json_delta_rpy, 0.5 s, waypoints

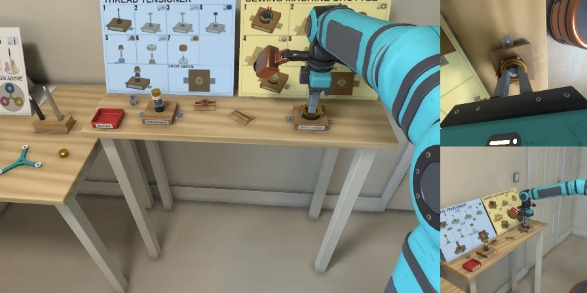R 685 -39 52, 0 0 -100, -98 18 0, 19. Camera 6 223 580, 72 0 -70, -5 -100 -5

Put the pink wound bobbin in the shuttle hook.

{"arm": {"position": {"x": 0.2, "y": 0.1, "z": -0.8}, "grip": 0.31}}
